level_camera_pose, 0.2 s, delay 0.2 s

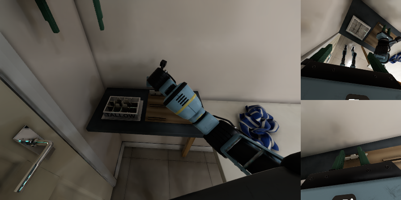R 45 404 548, 7 65 75, 100 -1 -8, 39. L -199 84 382, 0 100 0, 97 0 23, 110. Base. Camera 498, 0 70 72, 100 0 0
R511601387507565575600499492039 L450521346500600500597500523110 B500500500

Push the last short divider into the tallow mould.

R511604386507565575600499492032
